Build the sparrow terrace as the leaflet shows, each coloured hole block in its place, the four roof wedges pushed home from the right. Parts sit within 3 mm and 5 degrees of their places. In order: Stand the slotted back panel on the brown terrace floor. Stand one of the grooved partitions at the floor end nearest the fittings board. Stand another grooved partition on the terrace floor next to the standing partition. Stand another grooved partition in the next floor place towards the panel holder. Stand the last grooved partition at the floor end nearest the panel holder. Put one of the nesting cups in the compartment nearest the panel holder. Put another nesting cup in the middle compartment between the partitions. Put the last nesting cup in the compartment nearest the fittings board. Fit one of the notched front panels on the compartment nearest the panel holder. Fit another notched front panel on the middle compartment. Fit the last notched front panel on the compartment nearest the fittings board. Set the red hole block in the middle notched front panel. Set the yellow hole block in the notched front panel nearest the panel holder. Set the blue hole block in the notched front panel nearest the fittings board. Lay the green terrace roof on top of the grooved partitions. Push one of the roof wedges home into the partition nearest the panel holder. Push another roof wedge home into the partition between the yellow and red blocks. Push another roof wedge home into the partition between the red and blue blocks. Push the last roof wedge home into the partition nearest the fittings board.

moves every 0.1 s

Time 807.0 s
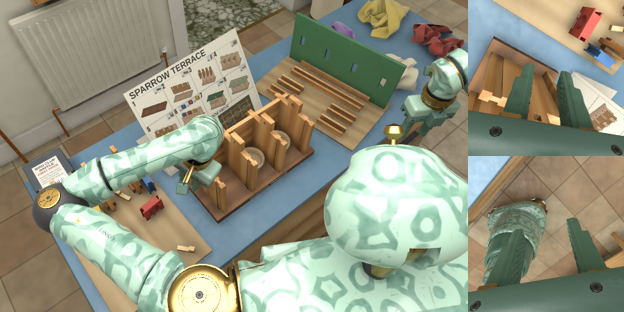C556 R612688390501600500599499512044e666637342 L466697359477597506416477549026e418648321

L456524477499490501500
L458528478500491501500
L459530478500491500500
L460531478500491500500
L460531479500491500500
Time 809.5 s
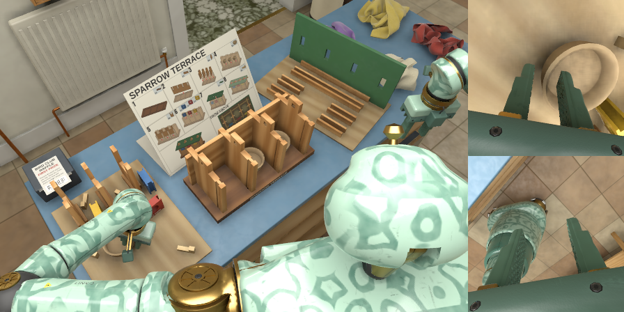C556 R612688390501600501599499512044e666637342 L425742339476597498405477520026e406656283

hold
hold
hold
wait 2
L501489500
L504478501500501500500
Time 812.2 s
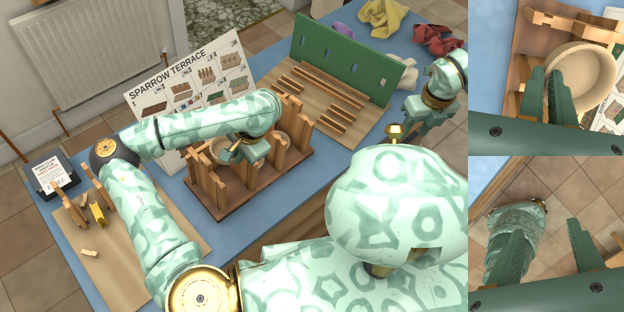C556 R612688390501600500599499512044e666637342 L499688373480597514440477576007e441644344

L504525502
L501518500
L500509499
hold
hold
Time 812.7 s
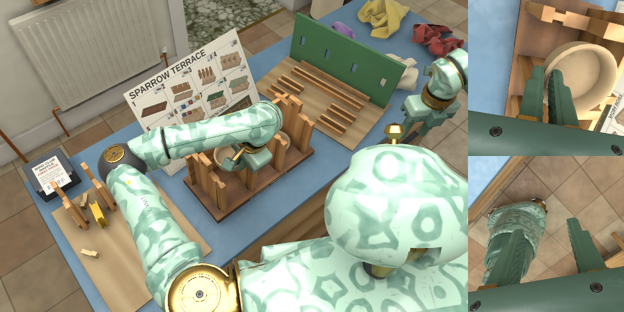C556 R612688390501600501599499512044e666637342 L500696374481597514440477576007e442651345

hold
L497508502
L496517504
L494525506
L493529507e499530494
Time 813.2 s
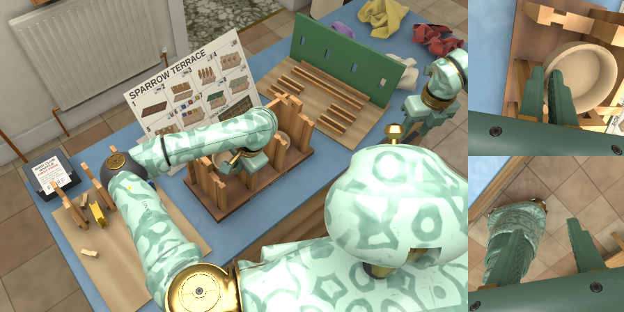C556 R612688390501600500599499512044e666637342 L498705376481597514440477576007e441656343

L493532507e500533492
L493532508
L494532507
L496532505
L497531504
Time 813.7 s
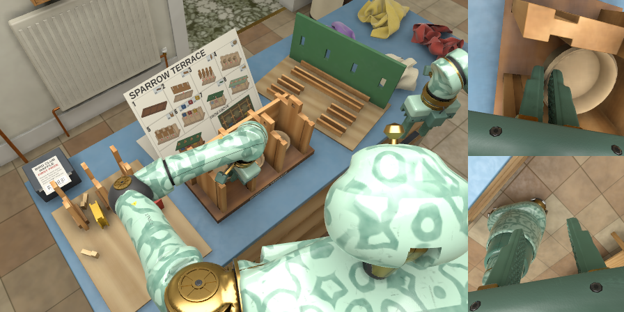C556 R612688390501600500599499512044e666637342 L495722380480597514440477576007e441672339

L498530503
L498527502
L499524501
L500519500
L500513499
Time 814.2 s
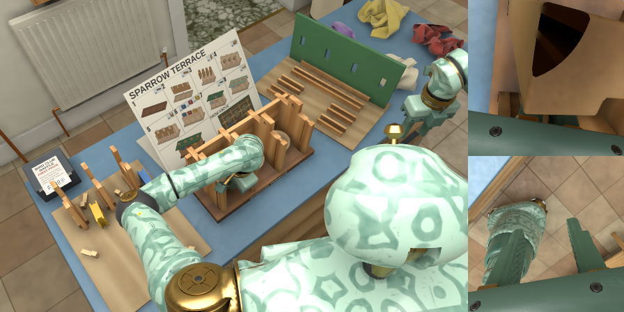C556 R612688390501600500599499512044e666637342 L494735381480597514440477576007e443682335

L500506499
hold
L500499500
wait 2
L500502500
L500504500500500500513
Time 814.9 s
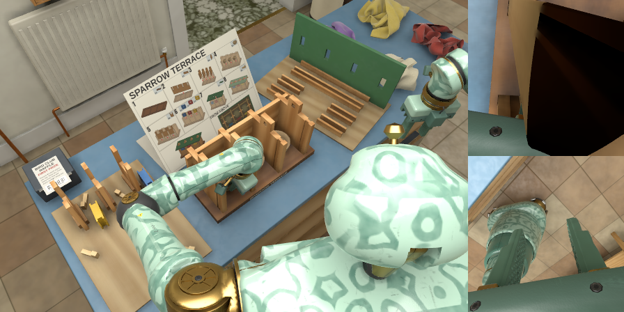C556 R612688390501600500599499512044e666637342 L494737381481597514440477576007e443683335

hold
hold
hold
hold
L500492498
L502482497
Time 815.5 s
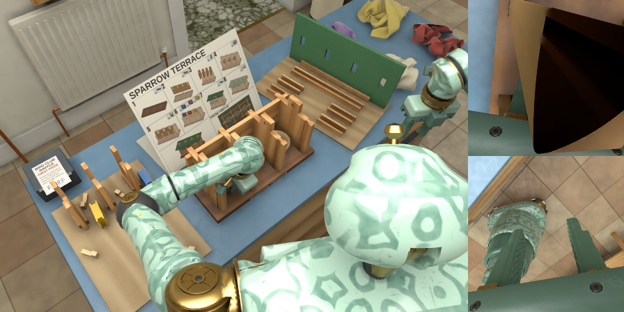C556 R612688390501600500599499512044e666637342 L494735381481597514440477576020e443683335

L504473495e498488507
L506469492
L508463489
L510458487
L510459487
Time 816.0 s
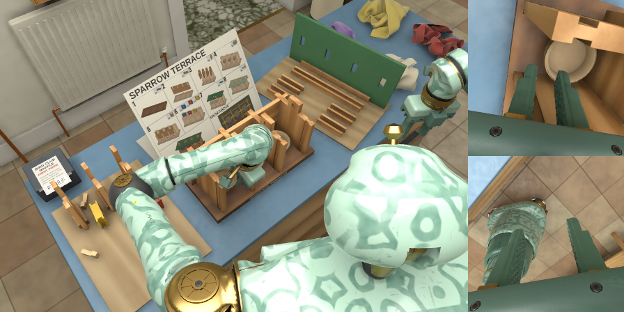C556 R612688390501600500599499512044e666637342 L498716376481597515440476576020e442671340

L510464488
L508469490
L506475492
L504482494
L503488496
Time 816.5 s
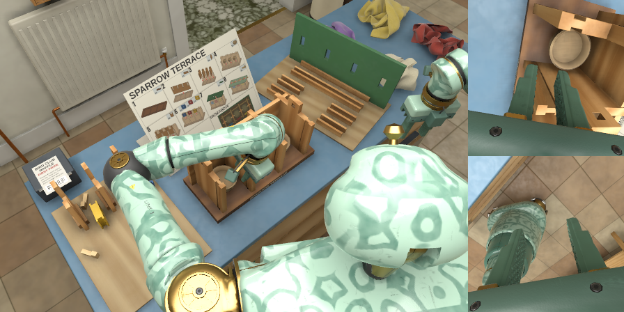C556 R612688390501600500599499512044e666637342 L501703371481597514440477576020e442657344

L502493497
hold
hold
L500500500
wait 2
L498490500500500500516
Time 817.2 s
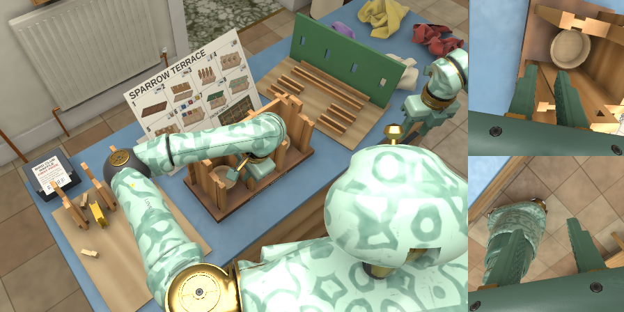C556 R612688390501600500599499512044e666637342 L502701371481597514440477576020e443655345

L494480501500497500500
L482477503500491499500
L469480506499484497500
L458483508499479496500
L453485509499476497500
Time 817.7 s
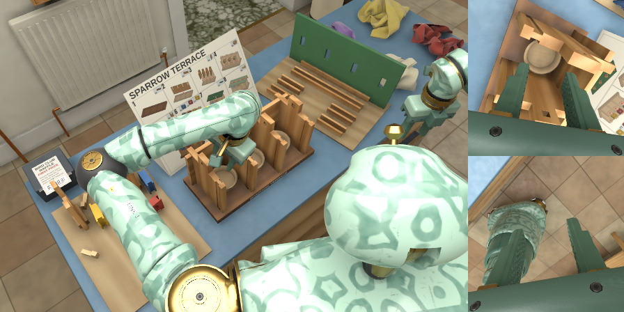C556 R612688390501600500599499512044e666637342 L487691374482598508421481558036e434646339

L452487510499476497500e476494477
L452489510499475497500
L451492510500475497500
L450496511501474497500
L450501511501474496500
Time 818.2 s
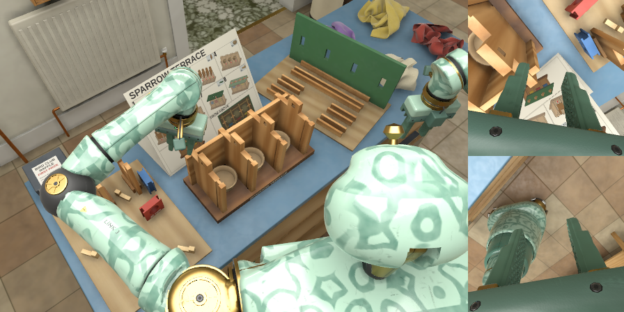C556 R612688390501600501599499512044e666637342 L460687380488599500402488515036e422644327

L451506511501474496500
L453511511501475497500
L454514511502475498500
L454518511502475498500
L455520511502476497500
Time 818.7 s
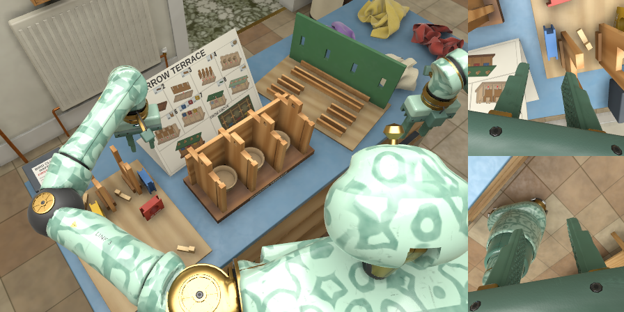C556 R612688390501600501599499512044e666637342 L435694387495600497405495468036e417648319

L458521510503477497500
L461519510503479498500
L466517509502482499500
L474515507502485499500
L484514504501491499500
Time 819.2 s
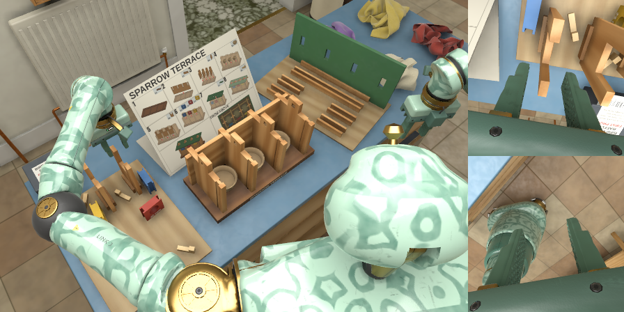C556 R612688390501600501599499512044e666637342 L417704391500600500422500438036e417653319

L493513502501496500500
L499508501
hold
hold
hold
